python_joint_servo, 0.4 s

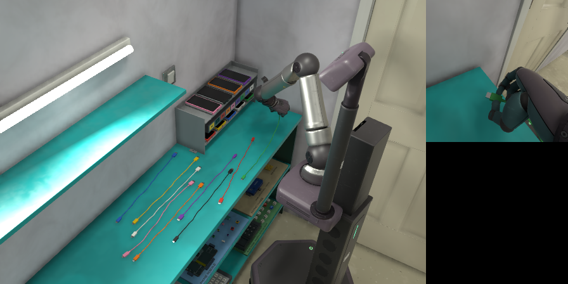R joints 28 36 10 102 116 -58 -13, 469 -306 905, 31 -31 -90, -70 -71 0, 4, tips 18 33 106, 18 60 108, 6 45 63, -10 43 56, -22 42 51. Torso joints 647. Base. Camera -466 1211 2165, 52 -57 -64, -73 -68 1
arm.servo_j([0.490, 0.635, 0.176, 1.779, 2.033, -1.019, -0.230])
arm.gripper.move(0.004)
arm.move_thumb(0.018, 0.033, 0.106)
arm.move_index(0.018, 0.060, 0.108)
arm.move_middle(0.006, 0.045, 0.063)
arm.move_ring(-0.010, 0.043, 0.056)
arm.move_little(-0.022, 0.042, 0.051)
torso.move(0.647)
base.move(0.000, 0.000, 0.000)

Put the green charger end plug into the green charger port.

arm.servo_j([0.525, 0.536, 0.204, 1.866, 1.880, -0.821, -0.403])
arm.gripper.move(0.000)
arm.move_thumb(0.018, 0.038, 0.103)
arm.move_index(0.019, 0.053, 0.104)
